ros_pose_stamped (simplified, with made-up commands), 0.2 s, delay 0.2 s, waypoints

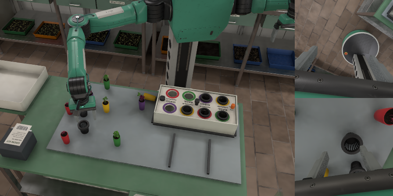R 552 -646 107, 0 1 -100, 0 -100 -1, 68. L 398 330 339, 0 0 -100, 0 -100 0, 110. Base. Camera 1403 -512 1110, -68 12 -73, 17 99 1
right_pose: {position: {x: 0.5517, y: -0.6461, z: 0.1070}, orientation: {x: -1.000, y: 0.000, z: 0.000, w: 0.007}}
right_gripper: {position: 0.0676}
left_pose: {position: {x: 0.3978, y: 0.3298, z: 0.3385}, orientation: {x: -1.000, y: 0.000, z: 0.000, w: 0.000}}
left_gripper: {position: 0.1100}
base: {forward: 0.0000, left: 0.0000, turn_left: 0.000}

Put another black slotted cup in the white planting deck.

right_pose: {position: {x: 0.5517, y: -0.6664, z: 0.0915}, orientation: {x: -1.000, y: -0.001, z: 0.001, w: -0.001}}
left_pose: {position: {x: 0.3979, y: 0.3298, z: 0.3386}, orientation: {x: -1.000, y: 0.000, z: 0.000, w: 0.000}}
base: {forward: 0.0004, left: 0.0001, turn_left: 0.001}
